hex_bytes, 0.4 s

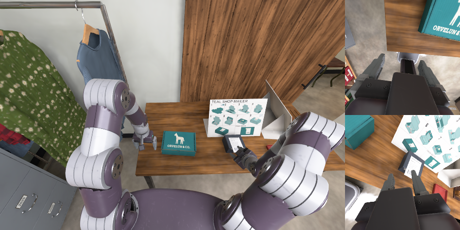R 370 722 359, 1 70 71, 71 -51 49, 47. L -150 686 375, 0 100 -5, 100 0 -7, 93. Base. Camera 908, 0 74 67, 100 0 0

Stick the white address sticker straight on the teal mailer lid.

7418878396C991A68C8FA8018047FF80080080001E800800800
